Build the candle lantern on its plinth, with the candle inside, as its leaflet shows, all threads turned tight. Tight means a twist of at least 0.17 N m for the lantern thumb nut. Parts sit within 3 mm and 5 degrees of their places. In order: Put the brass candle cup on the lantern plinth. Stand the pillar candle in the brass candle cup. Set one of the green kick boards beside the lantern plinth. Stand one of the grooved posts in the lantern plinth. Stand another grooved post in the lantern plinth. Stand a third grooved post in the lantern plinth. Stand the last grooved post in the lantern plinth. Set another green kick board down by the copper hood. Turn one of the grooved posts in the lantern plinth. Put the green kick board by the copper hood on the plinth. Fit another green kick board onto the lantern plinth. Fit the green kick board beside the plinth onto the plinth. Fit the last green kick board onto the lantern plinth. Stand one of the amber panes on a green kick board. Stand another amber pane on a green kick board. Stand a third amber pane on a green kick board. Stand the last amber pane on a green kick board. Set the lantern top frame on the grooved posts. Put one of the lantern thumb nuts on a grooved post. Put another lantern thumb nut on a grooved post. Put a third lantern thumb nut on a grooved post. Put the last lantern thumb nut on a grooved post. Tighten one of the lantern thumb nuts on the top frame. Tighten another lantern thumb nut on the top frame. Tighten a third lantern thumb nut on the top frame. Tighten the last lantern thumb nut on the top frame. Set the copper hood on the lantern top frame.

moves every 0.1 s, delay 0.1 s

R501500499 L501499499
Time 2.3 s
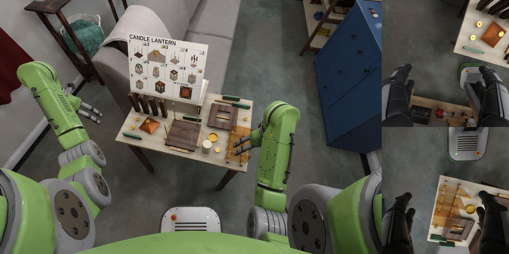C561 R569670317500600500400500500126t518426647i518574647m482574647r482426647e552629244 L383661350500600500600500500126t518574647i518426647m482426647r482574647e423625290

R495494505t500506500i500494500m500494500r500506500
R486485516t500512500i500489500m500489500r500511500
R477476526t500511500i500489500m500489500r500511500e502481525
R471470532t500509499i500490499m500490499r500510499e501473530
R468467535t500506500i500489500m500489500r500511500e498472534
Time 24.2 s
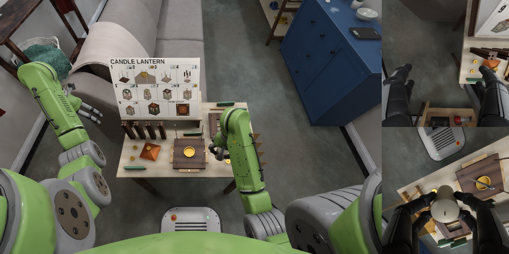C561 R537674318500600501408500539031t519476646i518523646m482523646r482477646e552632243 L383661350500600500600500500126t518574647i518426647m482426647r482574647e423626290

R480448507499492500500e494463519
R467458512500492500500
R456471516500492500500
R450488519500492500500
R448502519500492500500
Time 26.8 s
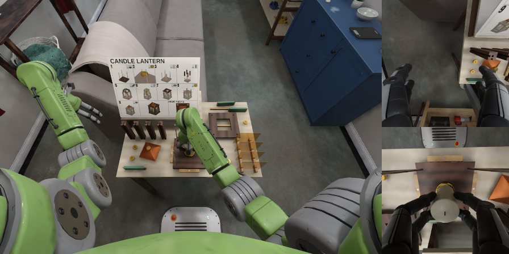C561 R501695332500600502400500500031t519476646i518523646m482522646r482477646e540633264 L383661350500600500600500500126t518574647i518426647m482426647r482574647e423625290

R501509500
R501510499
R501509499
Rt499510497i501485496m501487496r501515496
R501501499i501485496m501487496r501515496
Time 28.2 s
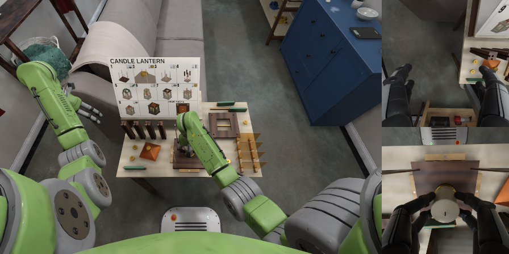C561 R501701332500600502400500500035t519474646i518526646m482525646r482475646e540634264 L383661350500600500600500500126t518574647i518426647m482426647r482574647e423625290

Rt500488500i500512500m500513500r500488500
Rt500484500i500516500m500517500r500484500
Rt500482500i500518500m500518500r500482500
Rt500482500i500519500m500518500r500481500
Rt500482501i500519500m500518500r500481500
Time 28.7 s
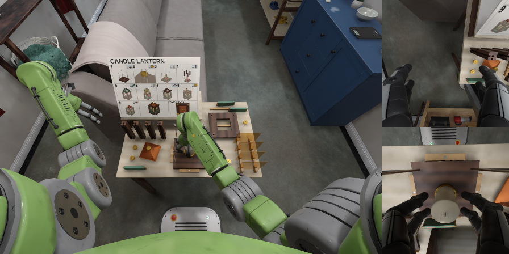C561 R501701332500600502400500500068t519457646i518541647m482542647r482459647e540634264 L383661350500600500600500500126t518574647i518426647m482426647r482574647e423625290

Rt500485501i500519500m500519500r500481500
Rt500483500i500518500m500519500r500482500
Rt500487500i500514500m500514500r500486500
Rt500492500
Rt500497500
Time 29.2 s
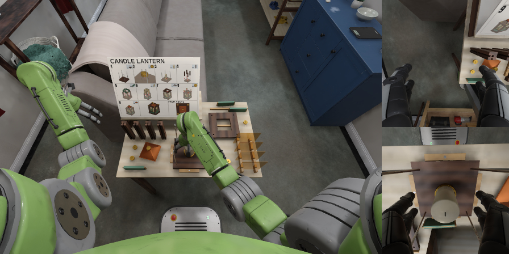C561 R501701332500600502400500500125t519430647i518570647m482571647r482430647e540634264 L383661350500600500600500500126t518574647i518426647m482426647r482574647e423625290

hold
hold
hold
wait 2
R501498499
R501491499
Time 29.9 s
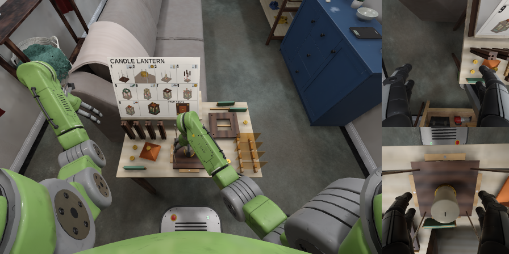C561 R501701332500600502400500500126t519427647i518573647m482573647r482427647e540634264 L383661350500600500600500500126t518574647i518426647m482426647r482574647e423625290

R501482499
R501472499
R501466499
R501463499
R501462499
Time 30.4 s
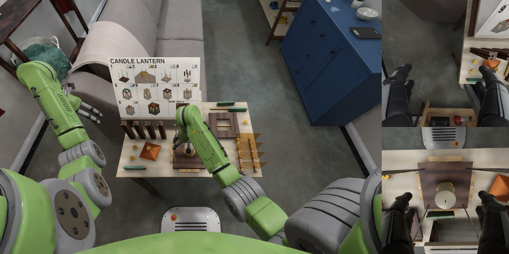C561 R501689332500600502400500500126t519427647i518573647m482573647r482427647e540632263 L383661350500600500600500500126t518574647i518426647m482426647r482574647e423625290

R501462499
R501462501498500500500
R502464506496500500500
R503466513494500499500
R505472522494500499500
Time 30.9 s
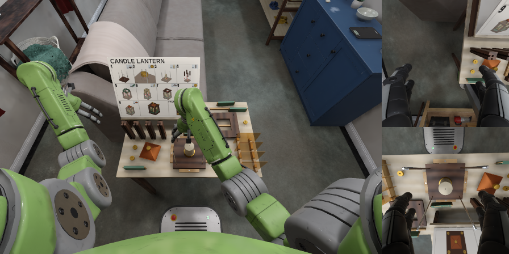C560 R501670333500600499400500500126t519427647i518573647m482573647r482427647e539624267 L383661350500600500600500500126t518574647i518426647m482426647r482574647e423625290

R507479529494500500500
R508489533494500500500
R508497535495500500500
R508506534495500500500
R508514531495500500500
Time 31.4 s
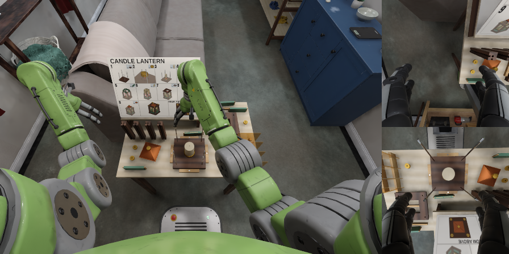C561 R505663349501599488400501500126t519427647i518573647m482573647r482427647e534613284 L383661350500600500600500500126t518574647i518426647m482426647r482574647e423625289

R506524524496500501500
R505531516497499501500
R503536508498500500500e498504514
R502536502499500500500e498507508 Le499498501
R501538499e499512503 Le500497501
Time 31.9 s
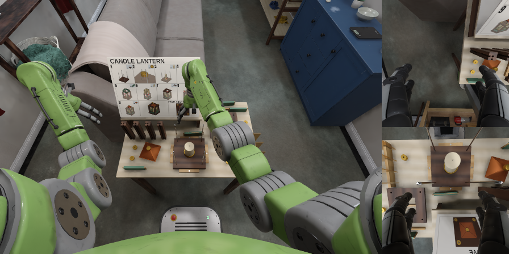C561 R507677359501598479400501499126t519427647i518573647m482573647r482427647e532611298 L383661350500600500600500500126t518574647i518426647m482426647r482574647e423625289

R501538498e500514502 Le500497501
R500537498e499511502 Le500497501
R500535498e499508503 Le500497501
R500529498
R501522498
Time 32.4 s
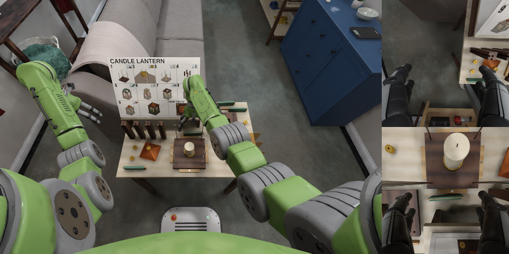C561 R507696359501598479400501499126t519427647i518573647m482573647r482427647e532616301 L383660350500600500600500500126t518574647i518426647m482426647r482574647e423624289

R501512499
hold
hold
hold
hold
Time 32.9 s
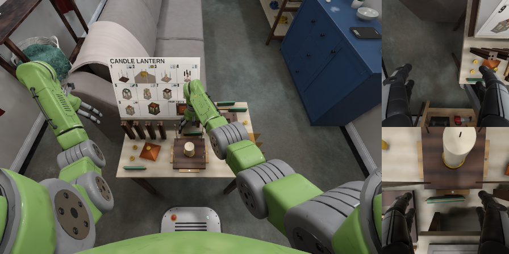C561 R507700359501598480400500499126t519427647i518573647m482573647r482427647e532617301 L383661350500600500600500500126t518574647i518426647m482426647r482574647e423624289

R501514496499497500500
R502526494498495501500
R502530492499496501500
R502525494
R502515494
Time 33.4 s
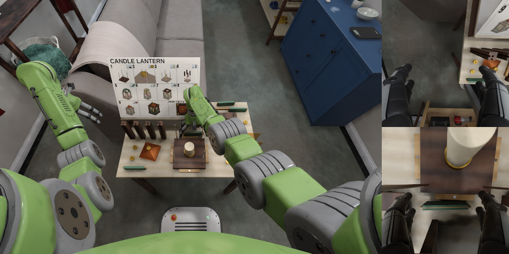C561 R507710357501597478400500494126t519427647i518573647m482573647r482427647e530616304 L383661350500600500600500500126t518574647i518426647m482426647r482574647e423624289

R501504497
hold
hold
hold
hold
R502498497t500505500i500495500m500495500r500505500
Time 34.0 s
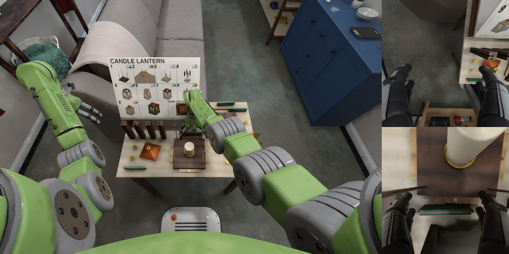C561 R507713357501598478400500494126t519427647i518573647m482573647r482427647e530616305 L383660350500600500600500500126t518574647i518426647m482426647r482574647e423624289

R502498497499499499500t500511500i500490500m500489500r500511500
R502499497m500492500r500508500
R501498498500500500500t500502501i500496501m500496501r500504501
Rt500503502i500493503m500492503r500508503
Rm500491503
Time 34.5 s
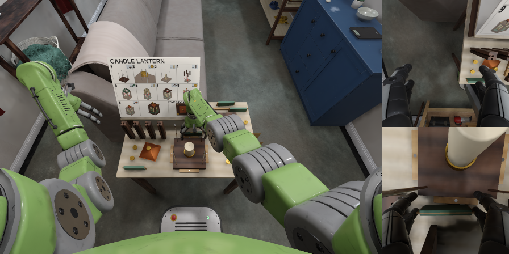C561 R507713356502597477400500493111t519437647i518564647m482565647r482435647e529615306 L383661350500600500600500500126t518574647i518426647m482426647r482574647e423624289

Rt500505501i500492502m500490502r500510502
Rt500503500i500495500
hold
hold
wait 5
R502497498
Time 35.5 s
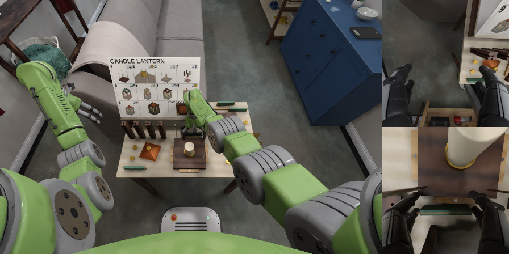C561 R507713356502597478400500494098t519441649i518555649m482564648r482436648e530615306 L383660350500600500600500500126t518574647i518426647m482426647r482574647e423624289

R501490500
R501481502
R501474503
R501472502
R501473501
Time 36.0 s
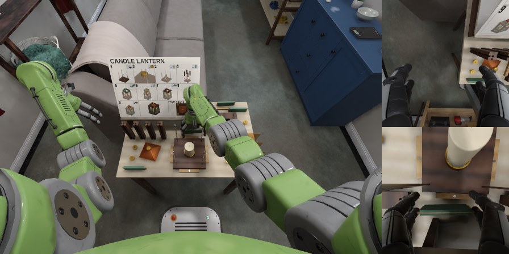C561 R507705358502598478400500494098t519441649i518555649m482564648r482436648e531617303 L383661350500600500600500500126t518574647i518426647m482426647r482574647e423624289

R501476500
R501485499
R501493498
R501498498
hold
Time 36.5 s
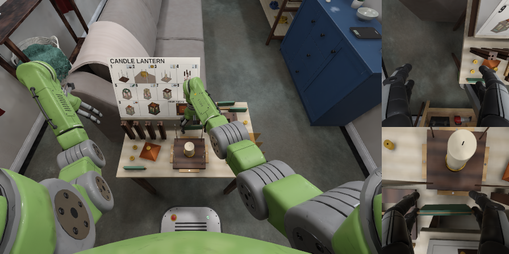C561 R507697358501597478400500494098t519441649i518555649m482564648r482436648e531616301 L383661350500600500600500500126t518574647i518426647m482426647r482574647e423624289

hold
R501488498500496500500
R501470498500490500500
R501453499500484500500
R501443499500481500500e496474499
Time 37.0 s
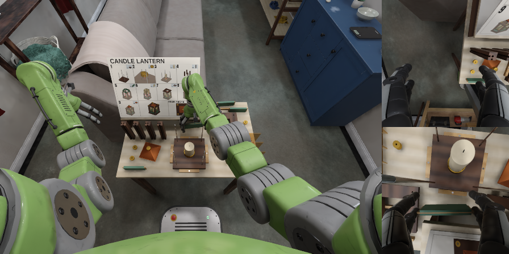C561 R507690358504598478401500484098t519441649i518555649m482564648r482436648e531615300 L383661350500600500600500500126t518574647i518426647m482426647r482574647e423624288

R500440498499480500500e496467500
R501441497499480500500e495465500
R510451490499480499500e501472492
R523461481499481499500e510483480
R537475469499480499500e518494469
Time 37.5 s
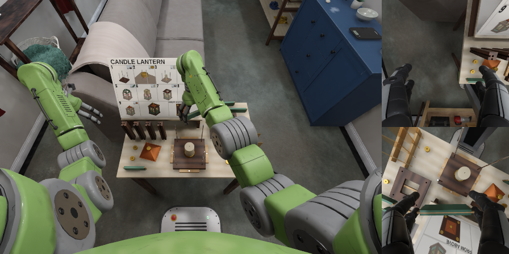C561 R510663356511598482413500451098t519441649i518555649m482564648r482436648e531603296 L383662350500600500600500500126t518574647i518426647m482426647r482574647e423624289

R545485463499479500500e523501460
R549494459498479499500e524509456
R550501458498479499500e523517456
R547510461498479499500e521522456
R543518465499479499500e518527459 Le499500502
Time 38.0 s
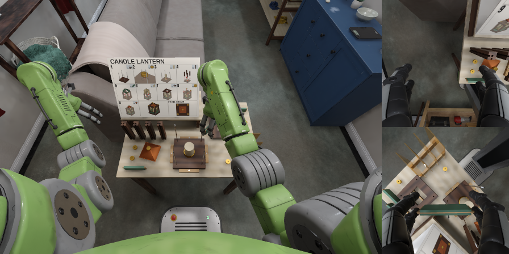C561 R532657338516598487436500423098t519441649i518555649m482564648r482436648e542605275 L383661350500600500600500500126t518574647i518426647m482426647r482574647e423624289

R531530474499480498500
R517543485499481498500
R506553494499481499500
R502558498499480500500
R501562499500479500500
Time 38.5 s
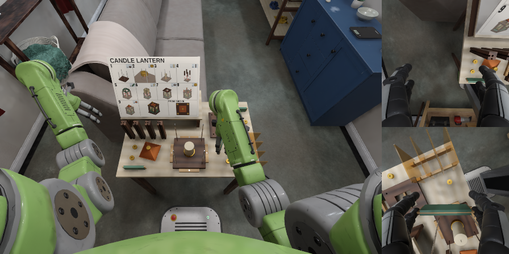C560 R543676329521597492467500406098t519441649i518555649m482564648r482436648e548619260 L383660350500600500600500500126t518574647i518426647m482426647r482574647e423623290

R501563498501478500500
R501557498501481500500
R501547498501485501500
R501532498502490501500
R500515499
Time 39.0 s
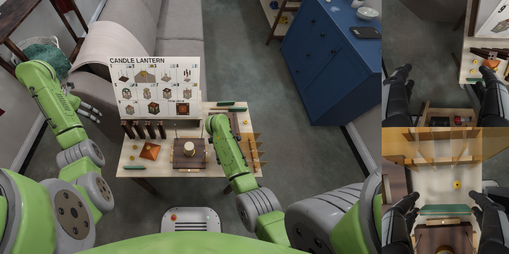C561 R543705329523597498499499400098t519441649i518555649m482564648r482436648e548631256 L383660350500600500600500500126t518574647i518426647m482426647r482574647e423623289

hold
hold
hold
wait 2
R502498498
hold
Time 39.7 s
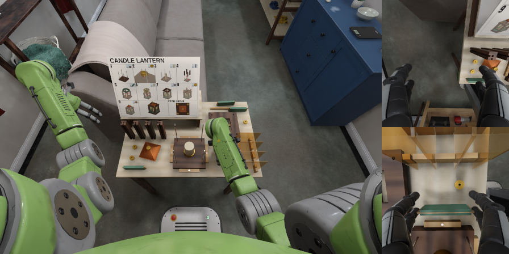C561 R543707329522597501501500400098t519441649i518555649m482564648r482436648e549633255 L383660350500600500600500500126t518574647i518426647m482426647r482574647e423623289

R501498499
hold
hold
R501505499
R501511500499500500500
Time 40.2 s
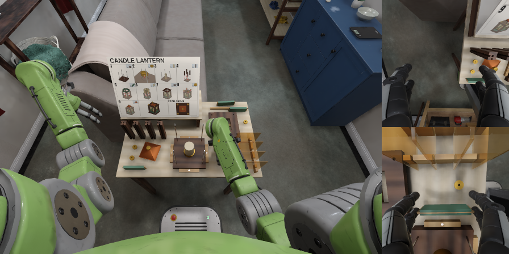C561 R543706329522597501501500400098t519441649i518555649m482564648r482436648e549632255 L383660350500600500600500500126t518574647i518426647m482426647r482574647e423623289

R501513500
R500511501
R500507499
hold
hold
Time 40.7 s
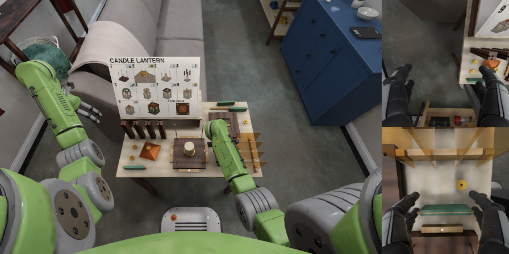C561 R543712329523597499500499400098t519441649i518555649m482564648r482436648e548634257 L383660350500600500600500500126t518574647i518426647m482426647r482574647e423623289

Ri500501500
Rt500497500i500505500m500495501r500504501
Rt500491499i500512499m500503500r500497500
Rt500488498i500516497m500508499r500492499
Rt500490498i500513497m500509498r500491498
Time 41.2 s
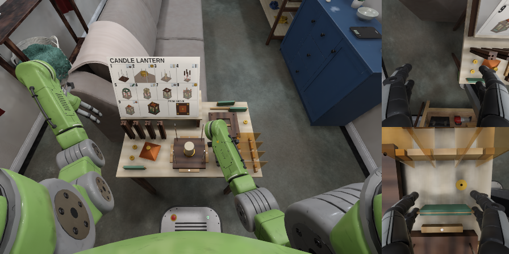C561 R543712329523597500501500400106t519437649i518560649m482565648r482435648e548634257 L383660350500600500600500500126t518574647i518426647m482426647r482574647e423623289

Rt500494499m500506499r500494499
hold
hold
hold
hold
R501488499
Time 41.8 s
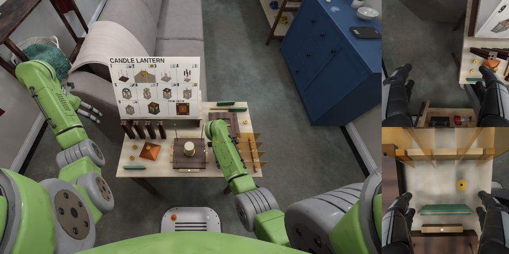C561 R543712329523597500501500400126t519427647i518573647m482573647r482426647e548634257 L383660350500600500600500500126t518574647i518426647m482426647r482574647e423623289

R501477499
R501470499
R501472499
R501482499
R501493499
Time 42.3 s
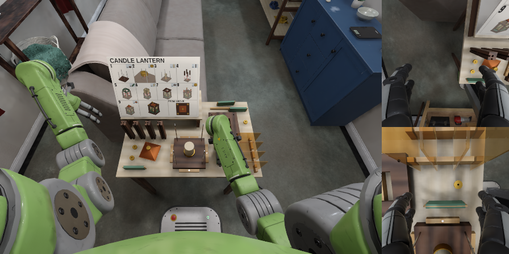C561 R543701329522597500501500400126t519427647i518573647m482573647r482427647e549631255 L383660350500600500600500500126t518574647i518426647m482426647r482574647e423623289

R501499499
hold
hold
hold
R511488502500500502500t500505500i500494500m500495500r500505500 L505499499500504500500t500494500i500506500m500506500r500494500
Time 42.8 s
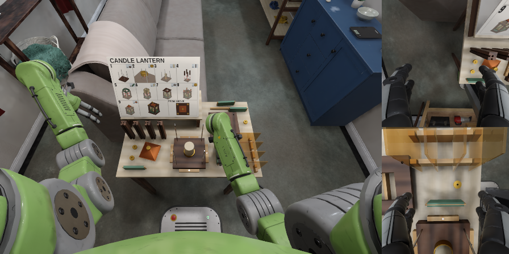C561 R543700329523597500501499400126t519427647i518573647m482573647r482427647e549630255 L383660350500600500600500500126t518574647i518426647m482426647r482574647e423623289

R522475506500500503500t500511500i500489500m500489500r500511500 L510499499500507500500t500489500i500511500m500511500r500489500
R531465510500500504500t500511500i500488500m500489500r500511500 L515500500500510500500t500489500i500512500m500512500r500488500
R535461512500500505500t500509499i500489499m500490499r500511499 L517500500500513500500t500491500i500511500m500511500r500489500
R537458513500500505500t500506500i500489500m500489500r500511500 L519499501500515500500t500493500i500511500m500511500r500489500
R537458512500500504500t500505500i500488500m500489500r500511500 L521499501500517500500t500495500i500511500m500511500r500489500
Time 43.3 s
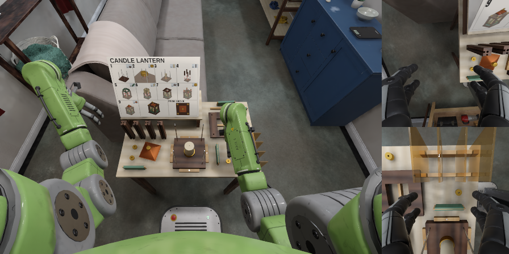C561 R553687333517599500501500400104t519439647i518559647m482561647r482439647e551626256 L388660350500600500599500486106t518561647i518439647m482439647r482561647e426624289

R537458512500500504500t500505500i500488500m500488500r500512500 L522499501500518500500t500495500i500511500m500511500r500489500
R537458513499500504500t500507500i500488500m500489500r500511500 L522499501500518500500t500494500i500511500m500511500r500489500
R537457513499500505500t500508500i500488500m500489500r500511500 L523498501500518500500t500492500i500511500m500511500r500489500
R537457512500500505500t500509500i500488500m500488500r500512500 L523499501500518500500t500491500i500511500m500511500r500489500
R537458512500500504500t500509500i500488500m500488500r500512500e516478525 L522498501500518500500t500491500i500512500m500512500r500488500e511494496
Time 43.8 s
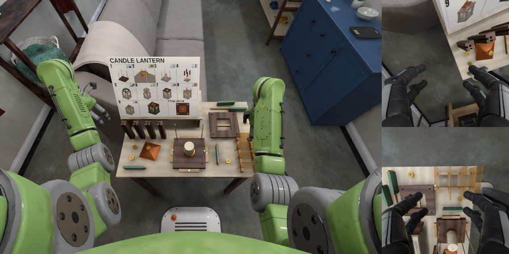C561 R572665340508600500501500400077t519449647i518542647m482544647r482456647e556616265 L399660351500600500590500456080t518552647i518456647m482456647r482544647e431624287

R536459512500500504500t500509500i500490500m500488500r500512500e517478526 L522498501500518499500t500491500i500512500m500512500r500488500e510492496
R531464510500500504500t500509500i500495500m500495500r500505500e517477523 L522498501500518499500t500492500i500512500m500512500r500488500e510492496
R524473507500500503500t500511500i500496500m500495500r500505500 L522500501500518500500t500490500i500512500m500512500r500487500e510494497
R514483504t500512500i500498500 L522498501500517500500t500488500i500512500m500512500r500488500e510493497
Rt500503499i500493499m500492499r500508499 L522498501500517500500t500488500i500506500m500506500r500494500e510493497
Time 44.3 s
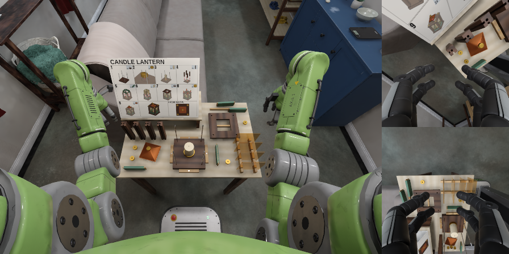C561 R588648346500600500501500400050t519464647i518529647m482531647r482469647e563606276 L410661352500600500571500429049t518538647i518473647m482473647r482527647e437623284

Rt500502500i500499500m500498500r500502500 L521498501500518500500t500487500i500504500m500504500r500496500
R499499498t500502500 L521498501500518499500t500497499i500505498m500505498r500494498
Rm500502500r500498500 L521498501500518499500t500491496i500516494m500516494r500484494
L521499501500518500500t500496500i500501500m500501500r500500499
Ri500501500 L522499501500518500500t500493499i500506499m500506499r500495499
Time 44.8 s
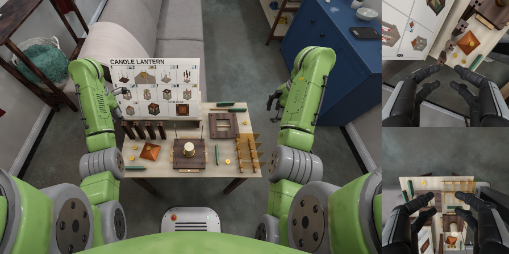C561 R590646346500600500501500400040t519471647i518527647m482527647r482473647e564605277 L421661354500600500545500411022t518523646i518485645m482485645r482515645e441621283

L522499501500518500500t500503502i500492503m500492503r500508503
L522499501500518500500t500500501i500497501m500497501r500503502
L521500501500518499500i500494502m500494502r500506502
L521500501500518499500
L521501501500518500500
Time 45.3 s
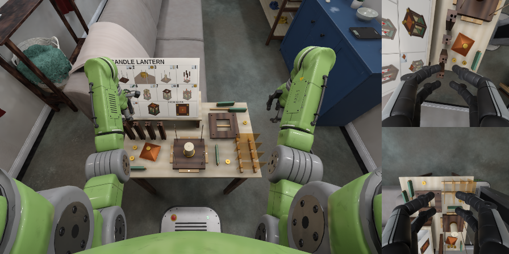C561 R589646346500600500501500400040t519472647i518528647m482528647r482472647e564605277 L432661355500600500513500401020t518519647i518483646m482483646r482517646e446620282

L522502501500518500500i500499500m500499500
L521503501500518499500
L520504501500518499500
L519506501500517500500
L517508500501516500500
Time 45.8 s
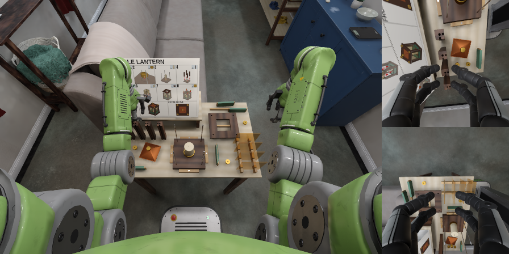C561 R589646346500600500501500400040t519472647i518528647m482528647r482472647e564605277 L443662356500600500481500402022t518519647i518481647m482481647r482519647e449620282

L514510500501515500500
L509511500500513499500
L505511500500511499500
L502511499500508500500
L501509498
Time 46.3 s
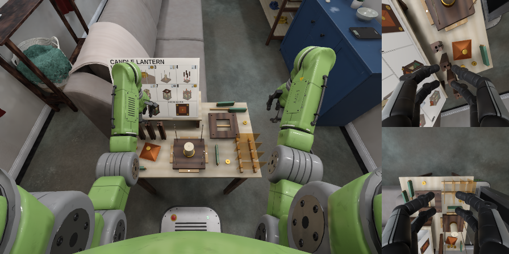C561 R589646346500600500501500400040t519472647i518528647m482528647r482472647e564605277 L450667357500600500457500410022t518519647i518481647m482481647r482519647e452623282

L500505499
hold
hold
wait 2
L499499498
R498499499
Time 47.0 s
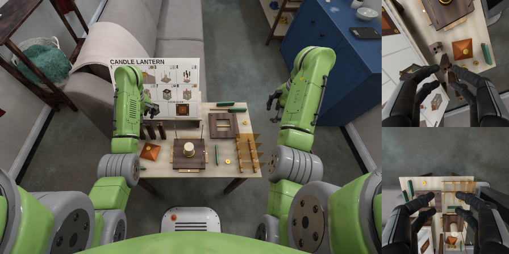C561 R589646346500600500501500400040t519472647i518528647m482528647r482472647e564605277 L450670357500600500454500411022t518519647i518481647m482481647r482519647e452624281

L499499498
L499499498
hold
hold
L501511499501502500500
L503523499501504500500
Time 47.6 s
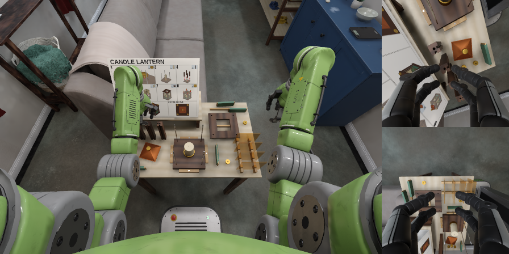C561 R589646347500600500501500400040t519472647i518528647m482528647r482472647e564605277 L450670356500600500454500411022t518519647i518481647m482481647r482519647e452624281

L503530498500504500500
L501531499
L500533499501501500500
L500533499
L500530498
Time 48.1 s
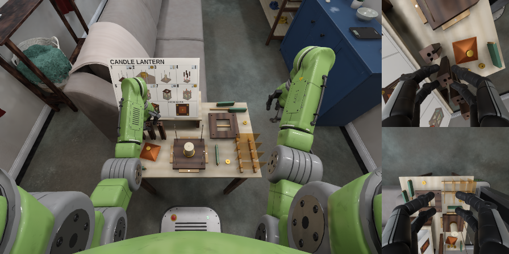C561 R589646347500600500501500400040t519472647i518528647m482528647r482472647e564605277 L451685356500600500450500414022t518519647i518481647m482481647r482519647e452630279

L500523499
L500513499
hold
hold
hold
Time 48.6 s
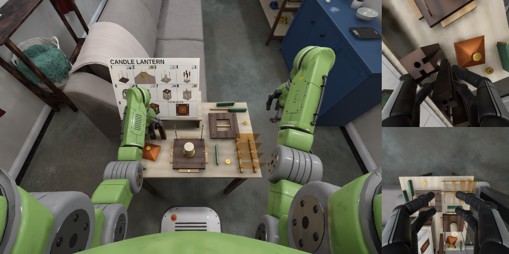C561 R589646346500600500501500400040t519472647i518528647m482528647r482472647e564605277 L451695356500600500449500414022t518519647i518481647m482481647r482519647e452633278

Lt500495500i500505500m500505500r500495500
hold
L500500498t500495500i500505500m500505500r500494500
Lt500495500i500506500m500506500r500494500
Lt500495500i500505500m500506500r500494500
L500499499t500495500i500506500m500506500r500494500
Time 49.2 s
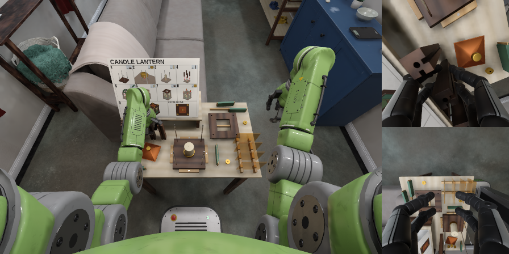C561 R589646347500600500501500400040t519472647i518528647m482528647r482472647e564605277 L451695356500600501449500414010t518513647i518487647m482486647r482513647e452633278

Lt500499500i500506500m500500499r500494500
Lt500501500i500506500r500499499
Lt500496498i500505498m500508497r500494497
Lt500489496i500510494m500516494r500487494
Lt500488495i500511493m500517493r500485493
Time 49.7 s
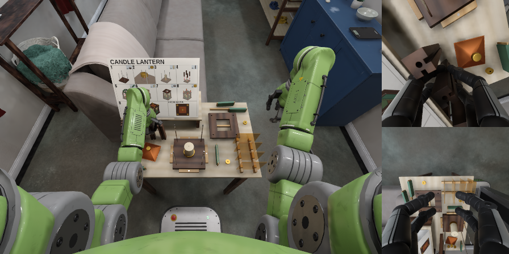C561 R589646347500600500501500400040t519472647i518528647m482528647r482472647e564605277 L451695356500600501449500414001t519510647i518493647m482488647r482509647e452633278

Lm500514494
Li500513494
Lt499492496
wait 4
L500494499
L500484499
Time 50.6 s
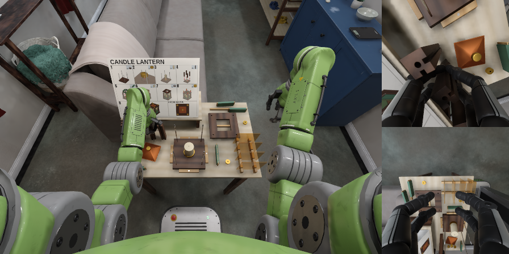C561 R589646346500600500501500400040t519472647i518528647m482528647r482472647e564605277 L451695356500600501449500414000t519507646i518493646m482491646r482508646e452633278

L500476499e500490503
L499474499e500488503
L500479499t499490496i500514493m500515494r500484493
L500489499t499491496m500514494r500485493
Lt499492496i500513494m500513495r500486494
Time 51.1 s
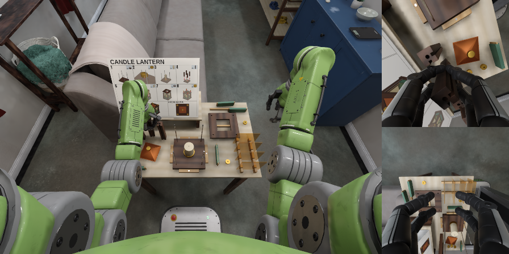C561 R589646347500600500501500400040t519472647i518528647m482528647r482472647e564605277 L451685356500600501450501414000t519507646i518493646m482491646r482508646e452630278

hold
hold
L499482499500501499500
L499464499500502499500
L499449499500503499500t499491496m500514494r500485493
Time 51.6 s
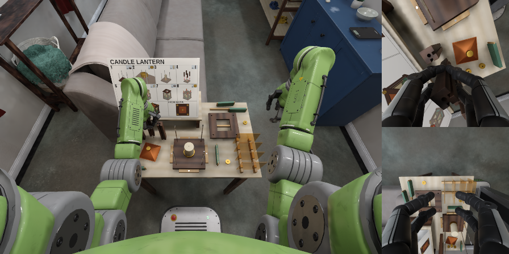C561 R589646346500600500501500400040t519472647i518528647m482528647r482472647e564605276 L451680356501600501449501414000t519507646i518493646m482491647r482508647e452629278

L501443498499504500500t499490495i500515492m500516492r500483491
L509441498499504500500t499488494i500517491m500518491r500481490
L520446497499504499500i500518490m500519491r500480490e506462507
L534454496499504499500e511460503
L544461495499504500500e515464502
